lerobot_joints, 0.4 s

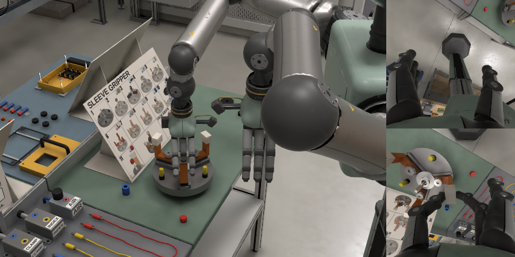R joints 104 34 -118 108 -67 5 66, 494 -175 180, -1 0 -100, -11 99 0, 16, tips 0 -17 144, 23 78 145, 0 16 146, -23 89 140. L joints 134 38 -87 140 -80 45 -73, 311 130 439, 0 0 -100, 0 -100 0, 126, tips 0 76 145, 23 -74 147, 0 -74 147, -23 -74 147. Torso joints 873. Base. Camera 386 990 1119, 5 -81 -59, -100 -6 -1
{"right_j1.pos": 104.3, "right_j2.pos": 33.8, "right_j3.pos": -118.5, "right_j4.pos": 108.2, "right_j5.pos": -67.2, "right_j6.pos": 5.3, "right_j7.pos": 66.1, "right_grip.pos": 12, "right_thumb_x.pos": 0.0, "right_thumb_y.pos": -17.3, "right_thumb_z.pos": 144.3, "right_index_x.pos": 23.0, "right_index_y.pos": 77.7, "right_index_z.pos": 145.4, "right_middle_x.pos": 0.0, "right_middle_y.pos": 16.0, "right_middle_z.pos": 146.2, "right_ring_x.pos": -23.0, "right_ring_y.pos": 88.8, "right_ring_z.pos": 140.2, "left_j1.pos": 133.6, "left_j2.pos": 38.4, "left_j3.pos": -87.2, "left_j4.pos": 140.2, "left_j5.pos": -80.3, "left_j6.pos": 44.5, "left_j7.pos": -73.2, "left_grip.pos": 100, "left_thumb_x.pos": 0.0, "left_thumb_y.pos": 75.7, "left_thumb_z.pos": 144.9, "left_index_x.pos": 23.0, "left_index_y.pos": -74.1, "left_index_z.pos": 146.5, "left_middle_x.pos": 0.0, "left_middle_y.pos": -74.1, "left_middle_z.pos": 146.5, "left_ring_x.pos": -23.0, "left_ring_y.pos": -74.1, "left_ring_z.pos": 146.5, "t1.pos": 872.6, "forward.pos": 0.0, "left.pos": 0.0, "turn_left.pos": 0.0}

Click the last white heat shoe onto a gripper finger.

{"right_j1.pos": 103.2, "right_j2.pos": 34.4, "right_j3.pos": -118.7, "right_j4.pos": 107.8, "right_j5.pos": -66.0, "right_j6.pos": 4.6, "right_j7.pos": 64.9, "right_grip.pos": 1, "right_thumb_x.pos": 0.0, "right_thumb_y.pos": -5.0, "right_thumb_z.pos": 139.5, "right_index_x.pos": 23.0, "right_index_y.pos": 77.3, "right_index_z.pos": 145.5, "right_middle_x.pos": 0.0, "right_middle_y.pos": -3.0, "right_middle_z.pos": 138.3, "right_ring_x.pos": -23.0, "right_ring_y.pos": 89.1, "right_ring_z.pos": 140.2, "left_j1.pos": 133.6, "left_j2.pos": 38.4, "left_j3.pos": -87.2, "left_j4.pos": 140.2, "left_j5.pos": -80.3, "left_j6.pos": 44.5, "left_j7.pos": -73.2, "left_grip.pos": 100, "left_thumb_x.pos": 0.0, "left_thumb_y.pos": 75.8, "left_thumb_z.pos": 144.9, "left_index_x.pos": 23.0, "left_index_y.pos": -74.1, "left_index_z.pos": 146.5, "left_middle_x.pos": 0.0, "left_middle_y.pos": -74.1, "left_middle_z.pos": 146.5, "left_ring_x.pos": -23.0, "left_ring_y.pos": -74.1, "left_ring_z.pos": 146.5, "t1.pos": 872.6, "forward.pos": -0.1, "left.pos": -0.2, "turn_left.pos": 0.0}
